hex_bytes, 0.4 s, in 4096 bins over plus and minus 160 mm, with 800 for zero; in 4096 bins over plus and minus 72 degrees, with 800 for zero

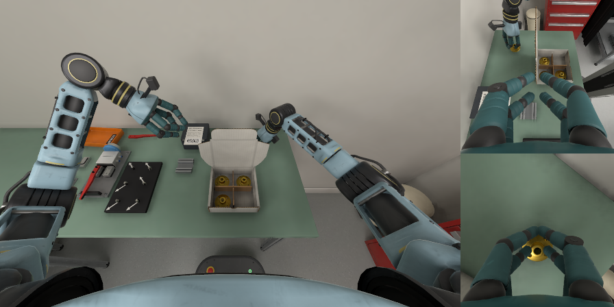R 142 549 490, -18 95 25, 82 0 58, 0, tips 18 -4 131, 19 8 131, -19 18 131, -19 -17 131. L -153 313 341, 70 71 0, 0 0 -100, 7, tips 19 12 131, 19 -12 131, -19 -12 131, -19 12 131. Base. Head 0 52. Camera 1433, 0 79 61, 100 0 0

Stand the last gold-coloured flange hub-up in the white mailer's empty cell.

8517FE6D9800800800FFF80D8B577680070371F8006EE73480090773C800800800800800800EFA800800800800800800800800800800800800800800800800800
